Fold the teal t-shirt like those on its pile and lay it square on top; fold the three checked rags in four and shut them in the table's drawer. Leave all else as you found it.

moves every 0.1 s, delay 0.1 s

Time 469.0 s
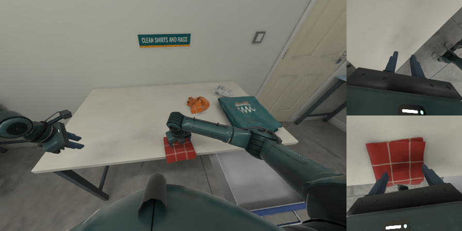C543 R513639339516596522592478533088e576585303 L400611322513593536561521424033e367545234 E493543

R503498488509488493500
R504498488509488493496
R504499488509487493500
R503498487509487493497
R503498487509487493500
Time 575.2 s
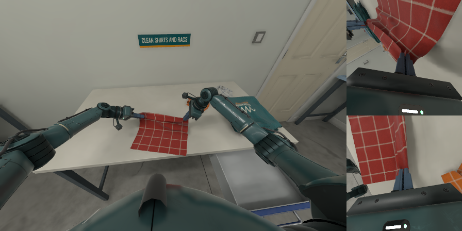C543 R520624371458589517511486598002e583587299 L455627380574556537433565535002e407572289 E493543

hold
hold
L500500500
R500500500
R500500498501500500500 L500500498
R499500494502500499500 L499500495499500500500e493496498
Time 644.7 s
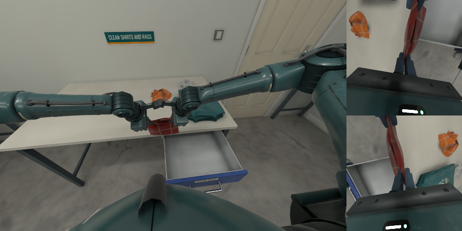C543 R502603349473586543489453588007e587528312 L473603346516586548510547412005e400538289 E493543

B496461500
B496463500
B496464500
B496465500
B496467500
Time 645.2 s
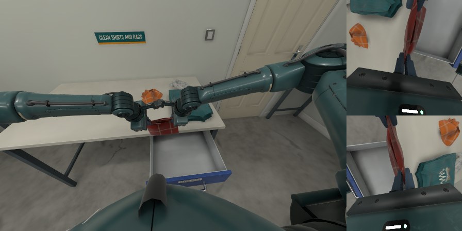C543 R502603350473586543489453588007e584528312 L473603346516586548510547412005e398538289 E493543

B496469500
B496471500
B497473500
B498476500
B498479500
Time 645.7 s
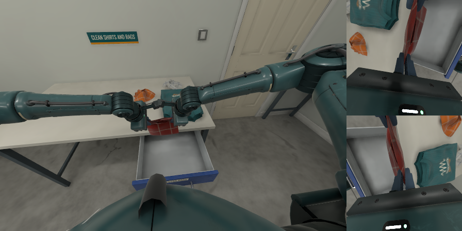C543 R502603350473586543489453588007e584528312 L473603346516586548510547413005e398538289 E493543

B498481500
B498484500
B498487500
B499490500
B499492500
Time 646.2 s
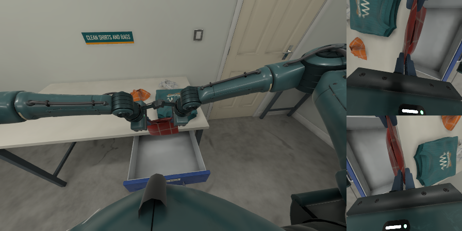C543 R502603350473586543489453588007e584528312 L473603346516586548510547412005e397538289 E493543

hold
hold
hold
hold
hold
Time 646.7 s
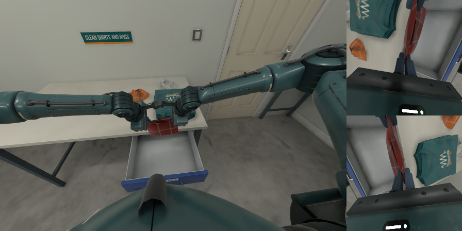C543 R502603350473586543489453588007e585528312 L473603346516586548510547412005e398538289 E493543

R500500500500500500500 L500500500500500500500
hold
R500504502 L500504502
R500510504 L500510504
R500516507 L500516507
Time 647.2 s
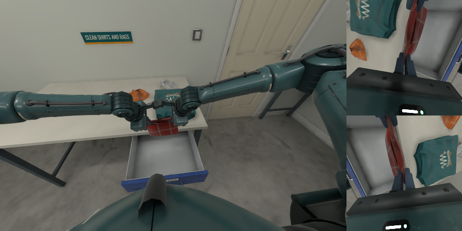C543 R502604350473586543489453588007e585528312 L473603346516586549510547413005e398538290 E493543

R499520509 L499520509
R498523510 L499524510
R498526510500501500500 L499526510
R499527510 L499526510
R499527509e490515504 L499526509
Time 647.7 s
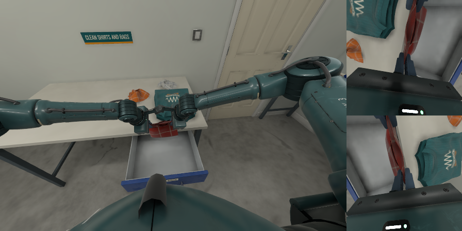C543 R501615354474586543489453588007e581535314 L473615351516586548510547412005e400545291 E493543

R498526509 L500527509
R498526509 L499527509
R499527509 L499527509499499500500
R499527509 L500527509e511512505
R499527509 L500527508500500500500
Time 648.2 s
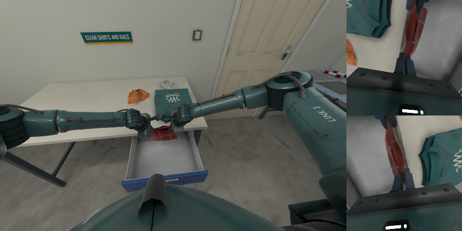C543 R500629359474587543489453588007e577544316 L472629356515586548510547412005e404553293 E493543

R499527508 L499527508
R499527506 L499528506
R499528505e489516500 L499528505
R500529504 L499528504499500500500
R500529503499500500500 L500529503
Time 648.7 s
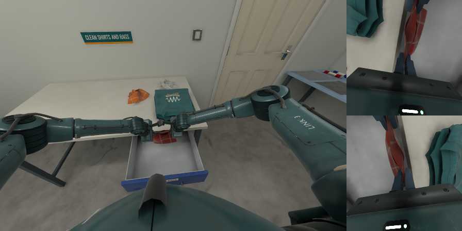C543 R500644363474587543489453588007e572554316 L472644360515586548510547412005e409561294 E493543

R500528501 L501528501499500500500
R500526499498500500500 L500526498499500500500
R501523491498501500500 L501523490498500500500e506510499
R502520482498501500500 L502521482497500500500
R503519476498500500500 L503519477497500499500
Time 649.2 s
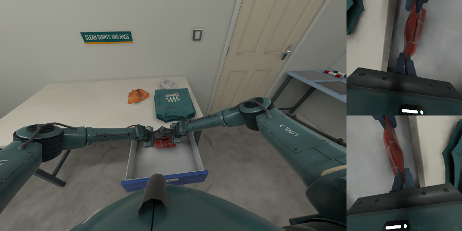C543 R500658362474588541490456589007e567563315 L472658359515588546510545411005e414569294 E493543

R503520477497500500500 L503519476497500499500
R503520478497500499500 L503519477497500500500
R503519479498500499500 L502520478497500500500
R503519478498500500500 L502520478
R502520478498500500500e500512495 L502519479498500500500
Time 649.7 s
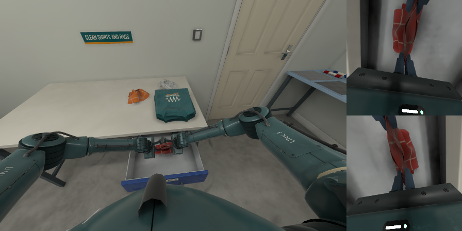C543 R502669350475590537489460591007e569570312 L473669347516590541510540409005e414575291 E493543

R502519480498500500500 L503518480
R502517481 L503517481
R503514485499500500500 L502514484499500499500
R501511488 L501510489
R500506494499500500500 L501506493499500500500
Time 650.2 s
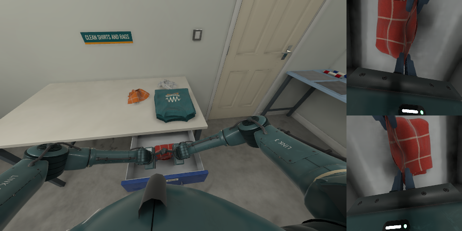C543 R503678340475590534489462592007e570577309 L474678337516590540510538408005e413582287 E493543

R500502498
hold
hold
R500500498500500500507 L500500499500500500510
R501500497500500500520 L500501497499500500522
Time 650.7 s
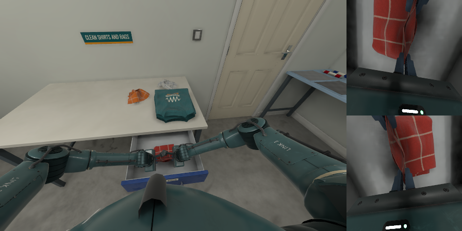C543 R503680339475591534489463592007e570578309 L475679335516591539510538408005e413583286 E493543

R501501494497500499500 L500501494497500499500
R501501493494500499523 L501501493494500499522
R501500492492500499500 L501501492492500499500
R502500491491500499517 L501500491491500499516e504490508
R501499491491500499500e499496502 L501499490490500499500
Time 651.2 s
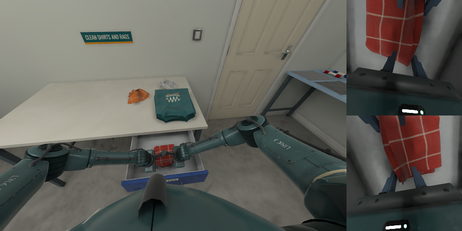C543 R503680335476594526489471595044e569577310 L475680331518594531511529405044e414582287 E493543

R501498491491500499507e501498501 L501497491491500499507
R501496492492500499500e501496502 L501495493492500499500
R500491495495500499500 L500492494494500500500
R500485496497500499500 L500486496
R501479497499500500500 L500479497
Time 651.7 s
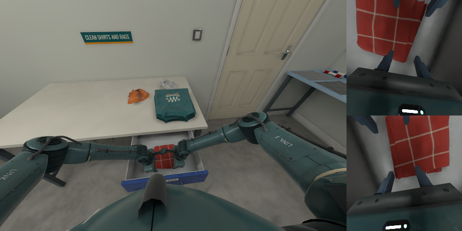C543 R504678331477596514489483598056e569574311 L475678328519597518512516402056e414577290 E493543

R501471498502500500500 L500470498502500500500
R501465498504500500500 L500465498504500500500
R500459498506500501500 L500459499507500501500e484478500
R500456500508500501500 L500456500508500501500e485477500
R500454502509500501500 L500454502509500501500e485478499
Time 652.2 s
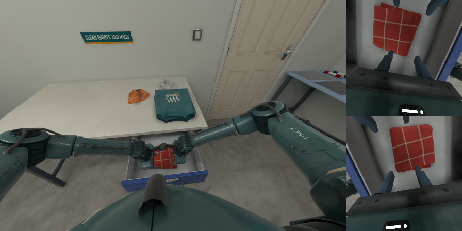C543 R504659330477595520489477597056e577565313 L476659326518595525511523403056e407569290 E493543

R500455503509500501500 L499455504509500501500e487480498
R499459504508500501500 L499458505508500501500e490480499
R499464505507500501500 L500464505507500501500
R500473504505500501500 L500473504505500501500
R500480503503500500500 L499481503503500501500
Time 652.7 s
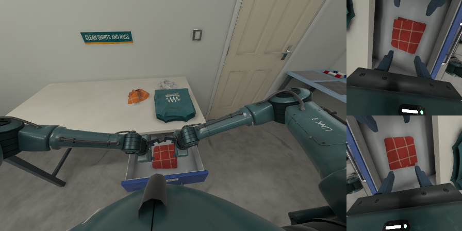C543 R504637332475591534490463592056e583553313 L475637328516591539511537408056e400558290 E493543

R500490502 L500490501
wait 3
L500500500
hold
R500500499
hold
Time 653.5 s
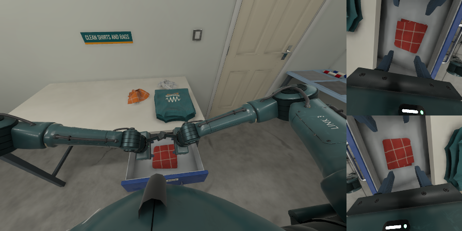C543 R504634333475590535489461592056e585551313 L475633329516590540510539408056e399555290 E493543

R500501499
hold
R500500500
hold
B500501500
B500503500
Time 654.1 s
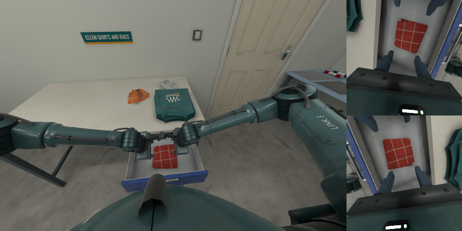C543 R504634332475590535489461592056e584551313 L475633329516590540510539408056e399555290 E493543

B500506500
B501509500
B501512500
B501515500
B501517500
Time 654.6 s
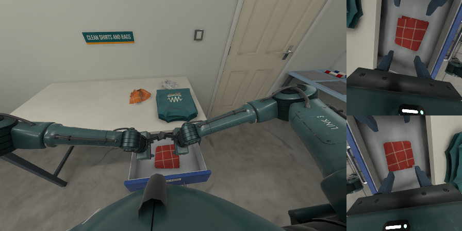C543 R504634332475590535489461592056e584551313 L475633329516590540511539408056e399555290 E493543

B501520500
B501523500
B501526500
B501528500
B502530500
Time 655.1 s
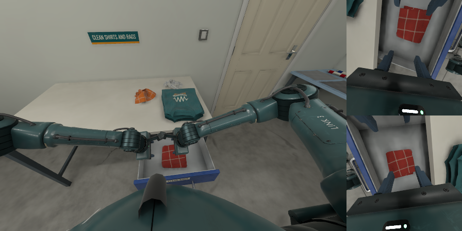C543 R504634332475590535489461592056e586551313 L475633329516590540510539408056e401555290 E493543

B502531500
B502533500
B502535500
B502537500
B502538500
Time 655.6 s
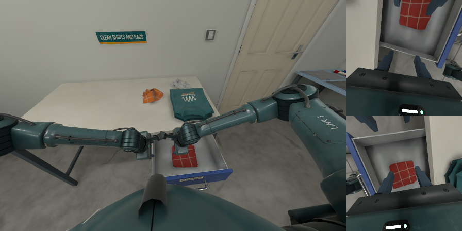C543 R504634332475590535489461592056e586551313 L475633329516590540510539408056e401555290 E493543

B502539500
B502540500
B502540500
B502540500
B502540501
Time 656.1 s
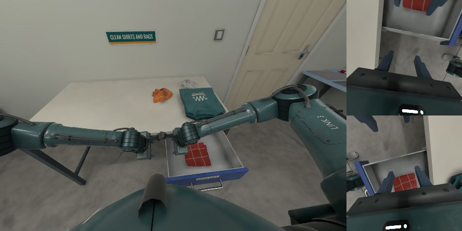C543 R504634332475590535489461592056e585551313 L475633329516590540510539408056e399555290 E493543

B502540501
B502540500
B502539500
B502538500
B502537500
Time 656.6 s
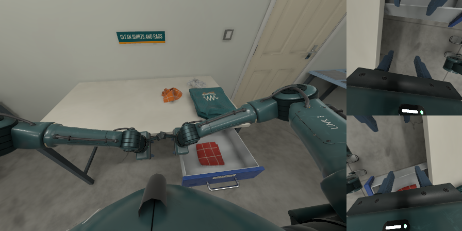C543 R504634332475590535489461592056e587551313 L475633329516590540511539408056e401555290 E493543

B502536500
B502535500
B502533500
B502531500
B502528500
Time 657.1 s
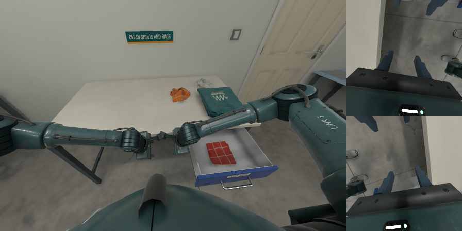C543 R504634332475590535489461592056e585551313 L475633329516590540511539408056e399555290 E493543

B501526500
B501524500
L500500500 B501521500
B501518500
B501515500
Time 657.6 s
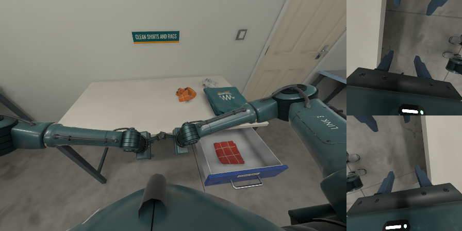C543 R504634332475590535489461592056e586551313 L475633329516590540511539408056e401555290 E493543

B501513500
B501510500
B500507500
B500504500
B502502500
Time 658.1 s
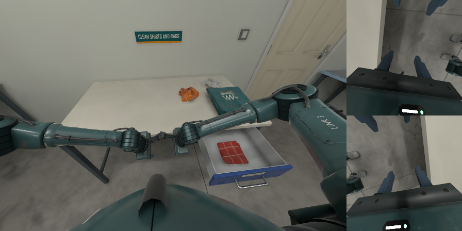C543 R504634332475590535489461592056e585551313 L475633329516590540511539408056e400555289 E493543

B510501500
B523502500
B536504500
R499502502500500500500 B547505500
B555506500
